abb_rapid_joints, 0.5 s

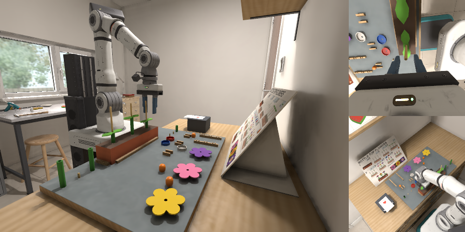R joints 8 -8 136 -1 52 -96, 354 -47 149, 0 -2 -100, -100 2 0, 38. Torso joints 397. Camera 748 -665 281, -39 90 -21, 91 40 2
MoveAbsJ [8.4,-8.1,135.8,-1.4,52.0,-96.4], vmax, fine, tool0;
g_MoveTo 37.8;
Set_torso [397.0];

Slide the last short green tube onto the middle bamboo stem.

MoveAbsJ [-1.8,-6.3,129.5,-1.2,56.7,-80.9], vmax, fine, tool0;
g_MoveTo 26.6;
